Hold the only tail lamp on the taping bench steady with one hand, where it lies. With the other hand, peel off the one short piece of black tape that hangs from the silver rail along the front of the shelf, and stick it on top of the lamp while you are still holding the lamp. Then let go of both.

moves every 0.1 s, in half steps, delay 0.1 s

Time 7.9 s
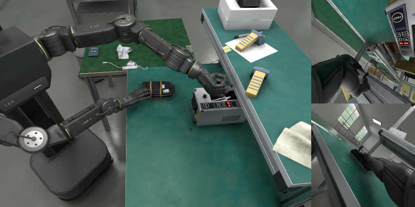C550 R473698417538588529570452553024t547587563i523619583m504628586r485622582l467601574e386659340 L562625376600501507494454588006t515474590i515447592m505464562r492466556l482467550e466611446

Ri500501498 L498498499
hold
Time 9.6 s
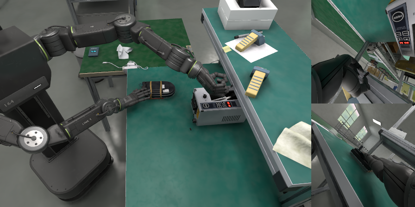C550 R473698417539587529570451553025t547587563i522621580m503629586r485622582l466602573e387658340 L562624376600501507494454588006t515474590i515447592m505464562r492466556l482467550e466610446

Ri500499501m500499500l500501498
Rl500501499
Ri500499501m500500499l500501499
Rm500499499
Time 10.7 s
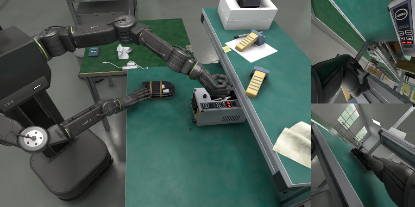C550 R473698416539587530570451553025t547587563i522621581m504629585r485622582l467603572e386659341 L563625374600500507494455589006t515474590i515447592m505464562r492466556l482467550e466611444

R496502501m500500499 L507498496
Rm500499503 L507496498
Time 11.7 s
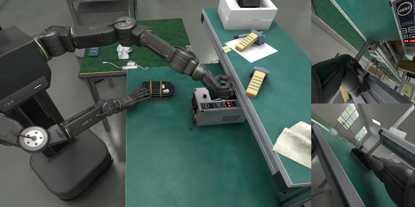C550 R473699417539587530570451553026t547587563i522622580m504631584r485622582l467604571e386659341 L565625373600500506494456590006t515474590i515447592m505464562r492466556l482467550e466611442

Ri500496505m500497503
Ri500496504 L498498501
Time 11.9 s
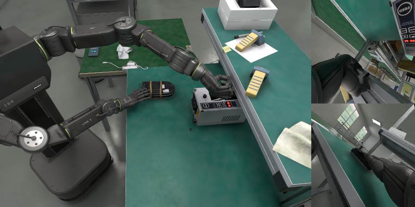C550 R473699417539587530570451553026t547587563i523622580m504630584r485622582l467604571e386659341 L565625373600500506494456590006t515474590i515447592m505464562r492466556l482467550e466611442

Ri500496505
Rm500497504 L500498500
hold
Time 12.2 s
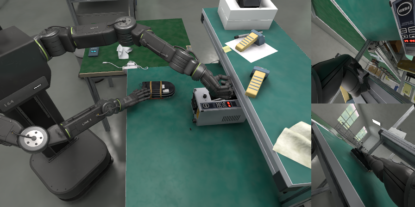C550 R473699417539587530570451553026t547587563i523622580m504630584r485622582l467604571e386659341 L565625373600500506494456590006t515474590i515447592m505464562r492466556l482467550e466611442

Rm500496504
Ri500495505m500497503
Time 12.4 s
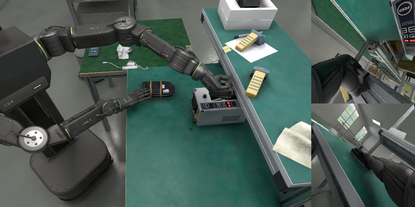C550 R473699417539587530570451553026t547587563i523622580m504630585r485622582l467604571e386659341 L565625373600500506494456590006t515474590i515447592m505464562r492466556l482467550e466611441

hold
Rm500496504
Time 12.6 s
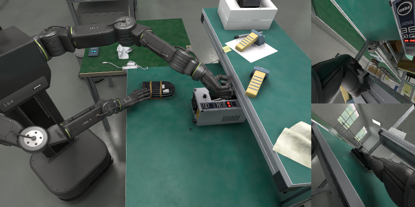C550 R473699417539587530570451553025t547587563i523621581m504630585r485622582l467604571e386659341 L565625373600500506494456590006t515474590i515447592m505464562r492466556l482467550e466611441

Lt500496500i501503500
Ri500495505m500496505 Lt500494500i501505500
Rm500496505
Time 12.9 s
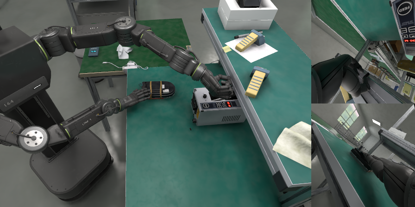C550 R473699417539587530570451553025t547587563i523621581m504629585r485622582l467604571e386659341 L565625373600500506495456590005t515473590i515447592m505464562r492466556l482467550e466611441

Lt500501500i500505500
R498502499i500495506 Li500505500
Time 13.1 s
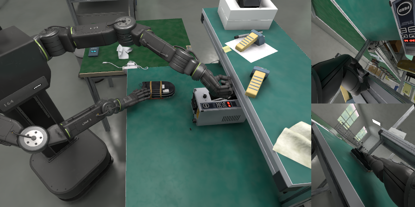C550 R473698417539587530570451553025t547587563i522621581m504629585r485622582l467604571e386659341 L565625373600500506494456590001t515471591i516451592m505464562r492466556l482467550e466611441

Ri501494506 Li500505500
Ri500495506m500495505 Li501504500
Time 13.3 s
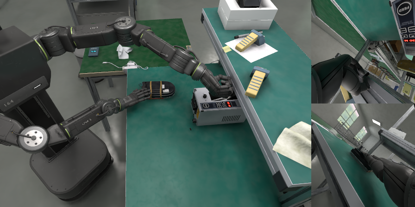C550 R473698417539587530570451552025t547587563i522621581m504629585r485622582l467604571e386659341 L565625373600500506494456590001t515472590i516454591m505464562r492466556l482467550e466611441

Lt500497499i500501499r500500499
Lt500495498i500502498m500500498r500500498l500500498
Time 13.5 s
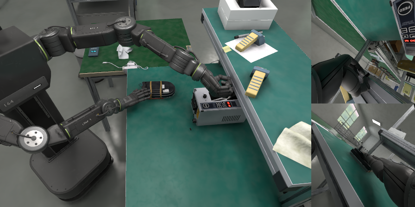C550 R473698417539587530570451552025t547587563i523620581m504629586r485622582l467604571e386659341 L565625373600500506495456590000t515473590i516456591m505464562r492466556l482467550e466611441

Ri500495505 Lt500494498i500502498m500500497l501500498
Lt501493498i501505498r500500497
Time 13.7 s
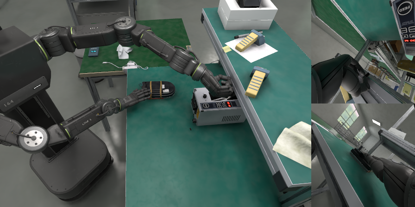C550 R473698417539587530569451553024t547587563i522620582m504629586r485622582l467604571e386659341 L565625373600500506494456590000t515472590i516456591m505464562r492466555l482467550e466611441

Lm500500497l501499498
R496502499 Lm500500497r500500498
